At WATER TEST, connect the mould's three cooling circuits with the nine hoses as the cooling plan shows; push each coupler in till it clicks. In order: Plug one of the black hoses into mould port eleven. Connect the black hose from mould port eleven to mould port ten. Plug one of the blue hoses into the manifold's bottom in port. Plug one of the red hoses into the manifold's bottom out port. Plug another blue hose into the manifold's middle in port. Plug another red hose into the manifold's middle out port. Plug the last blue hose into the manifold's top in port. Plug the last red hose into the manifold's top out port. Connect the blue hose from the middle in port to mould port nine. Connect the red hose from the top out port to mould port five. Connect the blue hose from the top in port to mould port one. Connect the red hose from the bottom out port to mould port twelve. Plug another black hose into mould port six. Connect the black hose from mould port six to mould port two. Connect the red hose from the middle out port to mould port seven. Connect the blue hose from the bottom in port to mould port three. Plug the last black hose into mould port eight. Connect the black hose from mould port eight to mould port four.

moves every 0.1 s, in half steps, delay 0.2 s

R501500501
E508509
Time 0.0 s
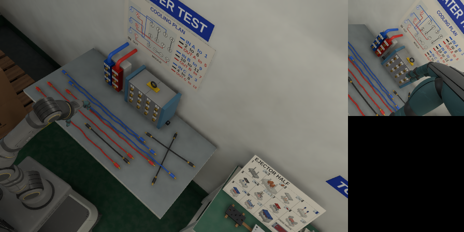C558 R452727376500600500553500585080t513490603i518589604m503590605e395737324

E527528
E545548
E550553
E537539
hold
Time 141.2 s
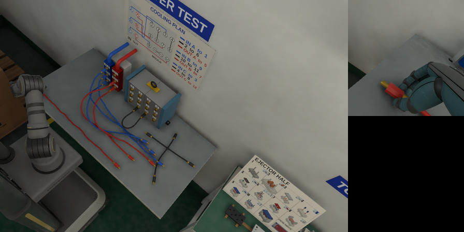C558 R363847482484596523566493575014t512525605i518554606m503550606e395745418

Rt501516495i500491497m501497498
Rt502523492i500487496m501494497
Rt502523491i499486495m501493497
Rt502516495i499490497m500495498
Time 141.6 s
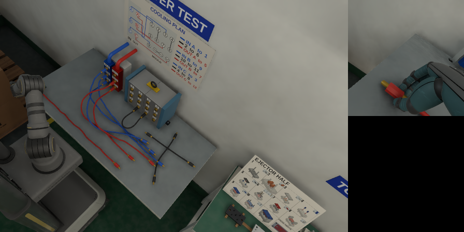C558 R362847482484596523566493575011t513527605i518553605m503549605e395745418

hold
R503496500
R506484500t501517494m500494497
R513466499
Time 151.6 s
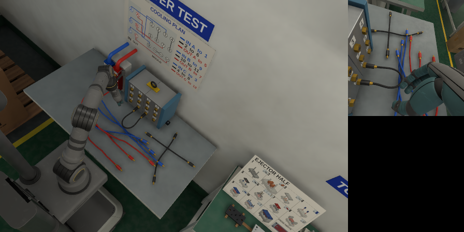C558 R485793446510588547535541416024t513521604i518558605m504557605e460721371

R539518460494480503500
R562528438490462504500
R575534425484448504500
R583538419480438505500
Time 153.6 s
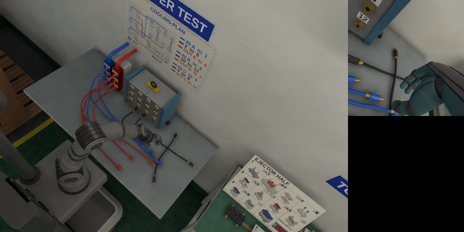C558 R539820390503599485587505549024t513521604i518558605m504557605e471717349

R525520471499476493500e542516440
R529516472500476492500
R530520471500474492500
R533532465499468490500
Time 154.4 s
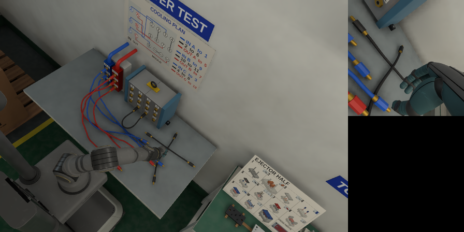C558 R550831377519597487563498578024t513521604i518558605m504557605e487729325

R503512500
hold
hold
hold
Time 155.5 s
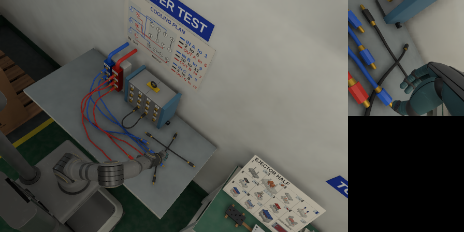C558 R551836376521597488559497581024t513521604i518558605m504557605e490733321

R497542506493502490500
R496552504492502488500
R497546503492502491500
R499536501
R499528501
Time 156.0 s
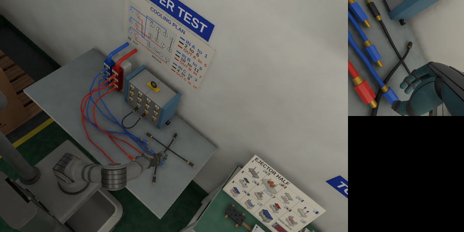C558 R551843376526595485559497580024t513521604i518558605m504557605e495739320

R496516504
R490508507
R486502511
R483500514
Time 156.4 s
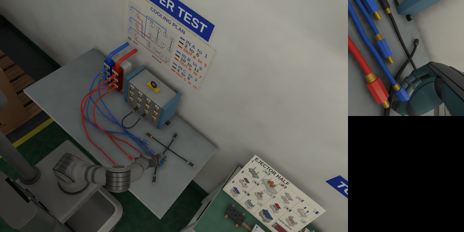C558 R550847377527595483559497580024t513521604i518558605m504557605e497742320

R483502514
R483502514
Ri500499500
hold
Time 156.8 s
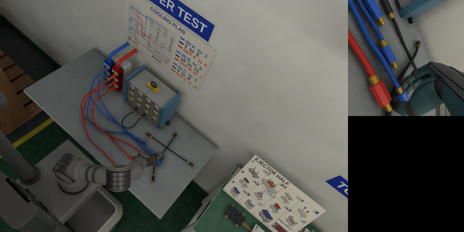C558 R548847379528595483560497580024t512521604i517558605m504557605e497742321

hold
Rt502501500i501500500
hold
hold
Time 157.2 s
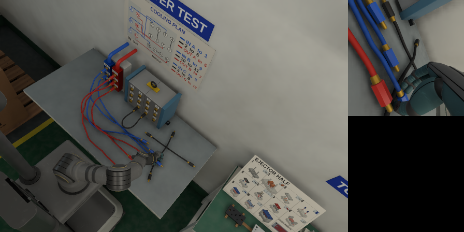C558 R547847379528595483560497580024t512521604i517557605m504557605e497742321

hold
hold
hold
R496500504i501500500
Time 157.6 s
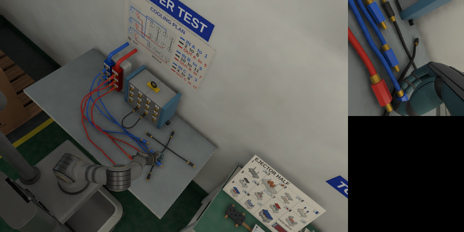C558 R547847379528595483560497580024t513521604i518557605m504557605e497742321

R493498507t501501501
R490498507
R491496505
R493496504
R493494504i499500500
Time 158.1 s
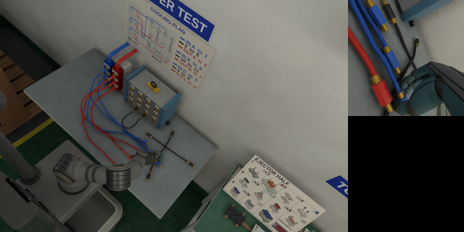C558 R546847380527595483559497580024t512521605i518557605m504557605e497741322

Rt501501499
hold
hold
hold
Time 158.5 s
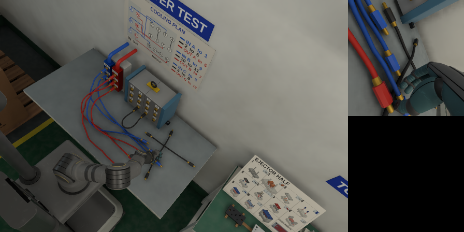C558 R544846381528595483559497580023t513522605i518557605m504557605e496740322

hold
R501502499503504503500
R501504499507508507500t501499500
R503506497508510509500
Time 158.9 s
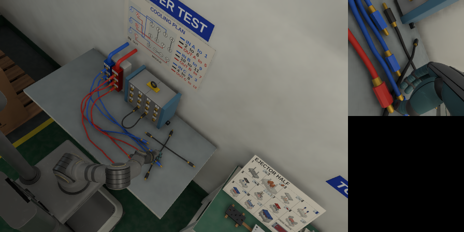C558 R544846381527595483559497580023t513522604i518557605m504557605e496740322

R503506497508510509500
R503506497507508507500
hold
Rt501498500
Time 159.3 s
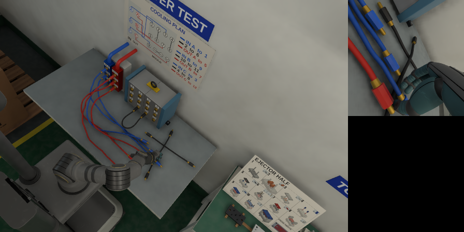C558 R544847380522597486564496577022t513522604i518557605m504557605e497741321

hold
Rt501497501
hold
Rt500502501i500495500m500495500
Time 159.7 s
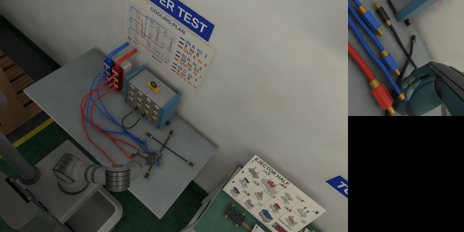C558 R545847380520597487565496576022t513522604i518557605m504557605e497741321

Rt500503500
Rt500504500i500495500
Rt500504500i500495500m500495500
Ri500495500m500495500
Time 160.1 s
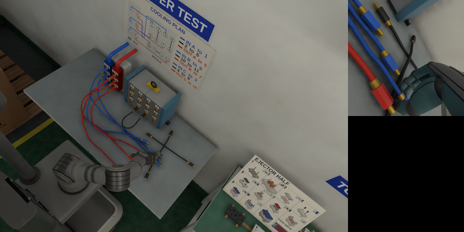C558 R544847380520597487565496576018t512523604i518554605m504553605e497741321

Rt501504500i500494500
Rt501500500i500494500m500501500
Ri500493500
Ri500491499
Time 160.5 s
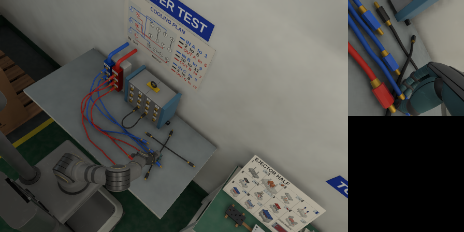C558 R545847380520597487565496576014t511524605i518550606m504550606e497741321

Ri500490498
Rt501505499i500492497m500498499
Rt502514496i499488495m500495498
Rt503522493i498486494m500493497
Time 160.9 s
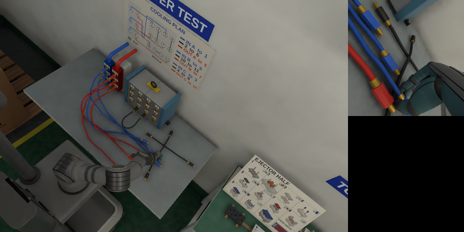C558 R545847380521597488565496576012t512523605i518545606m504552605e497741321

Rt503524491i498486493m500493497
Ri497486494
Rt504524491i496488494m500494498
hold
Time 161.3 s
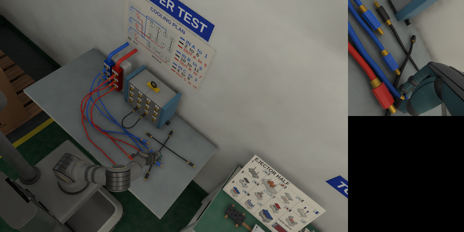C558 R545847380520597487565496576006t511525604i520540605m504549604e497741321

Rt503522493
Rt504524492i499485493m500493498
hold
hold
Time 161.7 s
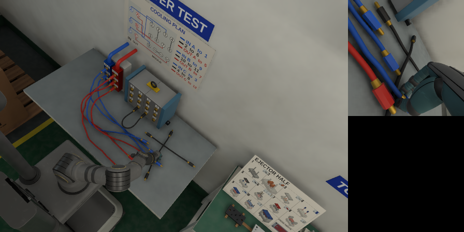C558 R544847380520597487565496576006t511526604i516541605m503549605e497741321

Rt504524491m501492497
hold
R498488504
R496472507
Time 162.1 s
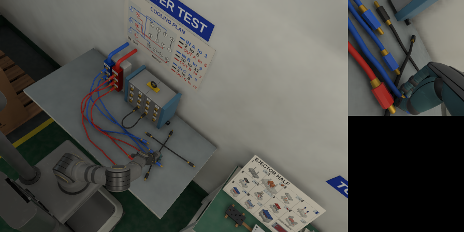C558 R545847380521597487565496576006t511526605i518541605m503549605e497741321

R485454522t503520493i498487494m500493497
R471444539t503518494i499488494m500494497e468446536
R453442564499494501500e466444549
R439448581496488501500t503519494m500493497e466448560
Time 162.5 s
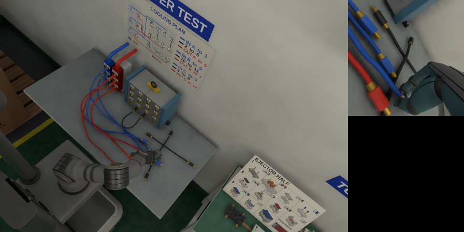C558 R543842382520597487565496576006t512526605i519541605m504549605e493735324

R430458592494472503500
R427468594493456504500
R426476593491440505500
R423480590489430505500
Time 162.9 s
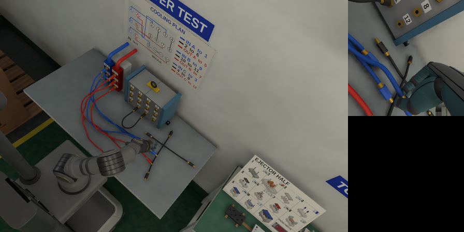C558 R532833396521597487557498582006t512526605i514542605m504547605e487727335

R422480583487426504500
R422480577487426501500
R422480572487426501500
R423480570489426500500
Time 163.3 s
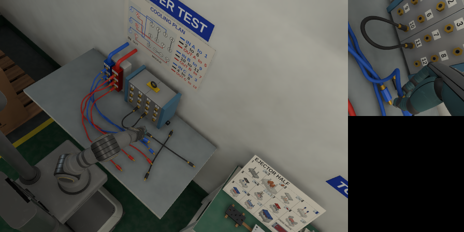C558 R519830412524597490518506598005t513526605i514542605m504547605e480722347

R426482570487426498500
R428486572487426495500
R427496577487424495500
R430506583489426494500
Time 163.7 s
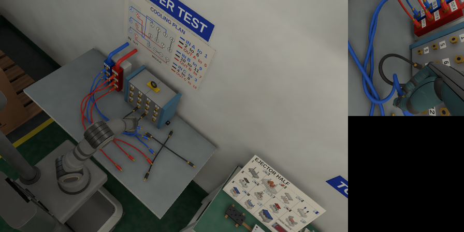C558 R505826425528596494473514595005t513526605i514542605m504546604e475721357

R436522589490428493500t501520493i502486494e508540572
R440536593492432491500t502522492i502485494m500495498e509550582
R453542589493442493500t502524491i501484493m500494498e509558579
R467542581497456494500t502524491i499483492m500493497e510560571
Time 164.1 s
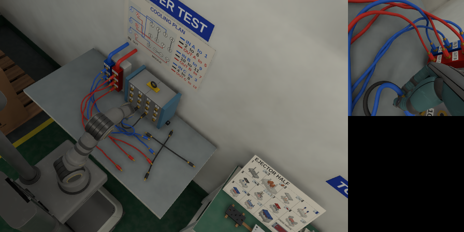C558 R493828440534594502434522572005t513526605i516542605m504547605e475727369

R484534568500474497500
R499524554
R505512534
hold
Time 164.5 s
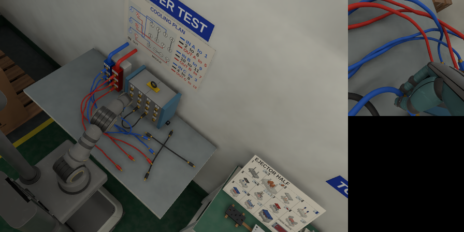C558 R487835454535593508419526553003t511528604i518540605m503548605e477737380

hold
R501498499500500500500
Rt503519493i498488494m501493497
Rt503517494i498489495m501494497
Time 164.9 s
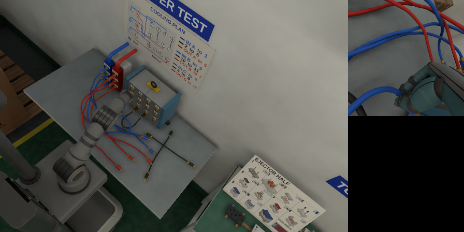C558 R488836458535593509419526552003t512528604i518540605m503548605e477738382

hold
hold
hold
R501498499
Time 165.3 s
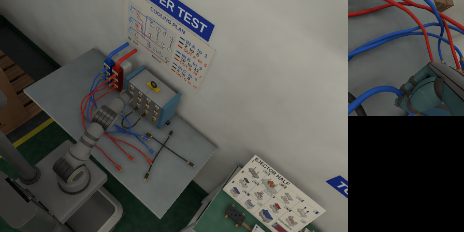C558 R488836457535593508419526552004t511528604i516541605m503548605e477738382

hold
hold
hold
hold
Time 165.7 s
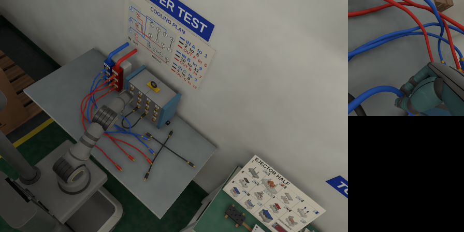C558 R488836457535593508419526552004t511528604i516541605m503548605e477738382

hold
R500502500500510500500
R499504499500518500500
R497506500500524500500
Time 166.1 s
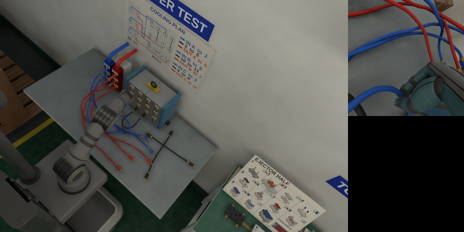C558 R488836457535593508419526552004t511528604i516541605m503548605e477738382

R497506500501522499500
R497504500501516499500
hold
hold
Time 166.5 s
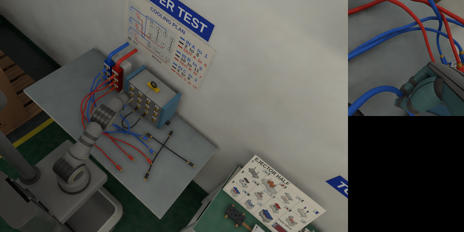C558 R487837457536593504427526563004t511528604i516541605m503548605e474737383

hold
hold
R507498507497500503500
R511498514494500506500
R515498519493500507500
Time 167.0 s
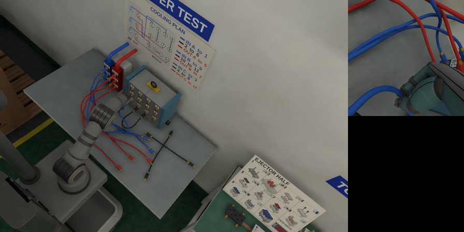C558 R487837457537593503428526564004t511528604i516541605m503548605e474737383

R515498519493500507500t504520493i500487494m500493497
R514498514t504522492i499485493
R510498510t504524491i499484492m500492496
R507498507
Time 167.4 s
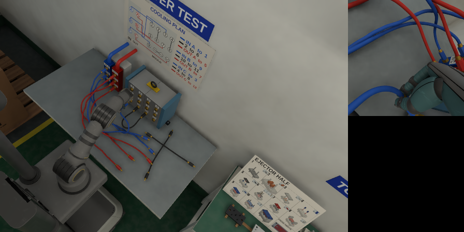C558 R489837460533594499427526563003t511528604i517540605m503548605e475742386

R507498507
R507500507t503517494i498490495m501494497
R508498509t503518494i498489495m501493497
R510498507t504520493i498488494
